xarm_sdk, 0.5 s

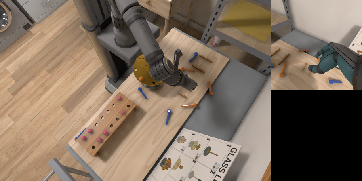R 513 -91 182, -18 51 -84, 98 4 -18, 19, tips 13 17 104, 13 62 105, 5 36 62. Base. Camera 569 -425 804, -30 24 -92, 76 64 -8
arm.set_servo_cartesian([512.5, -91.1, 182.1, -167.7, -30.3, 85.9])
arm.set_gripper_position(204)
arm.move_thumb(12.9, 17.2, 104.1)
arm.move_index(12.6, 61.9, 105.2)
arm.move_middle(5.1, 36.4, 62.0)
base.move(0.0, 0.0, 0.0)

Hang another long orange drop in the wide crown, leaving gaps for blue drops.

arm.set_servo_cartesian([552.4, -87.6, 138.1, -164.8, 13.6, 68.9])
arm.set_gripper_position(202)
arm.move_thumb(13.1, 17.2, 104.0)
arm.move_middle(4.7, 36.7, 61.3)
base.move(0.1, 0.0, 0.0)
